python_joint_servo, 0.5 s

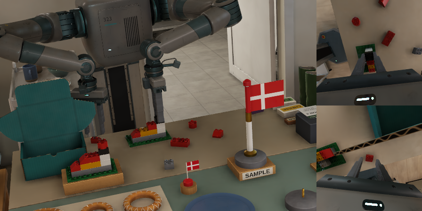R joints 105 49 -124 134 -100 68 -62, 436 -249 47, 0 -1 -100, -56 -83 1, 50. L joints 95 13 -103 102 -88 77 -9, 543 -24 83, 0 0 -100, 99 -13 0, 30. Torso joints 671. Base. Camera 2251 -619 832, -88 31 -36, 37 92 -10
right.servo_j([1.825, 0.864, -2.165, 2.333, -1.737, 1.179, -1.089])
right.gripper.move(0.050)
left.servo_j([1.656, 0.228, -1.796, 1.774, -1.537, 1.350, -0.163])
left.gripper.move(0.030)
torso.move(0.671)
base.move(0.000, 0.000, 0.000)

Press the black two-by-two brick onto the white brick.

right.servo_j([1.803, 0.861, -2.171, 2.327, -1.763, 1.170, -1.078])
left.servo_j([1.658, 0.227, -1.799, 1.777, -1.535, 1.347, -0.159])
left.gripper.move(0.050)
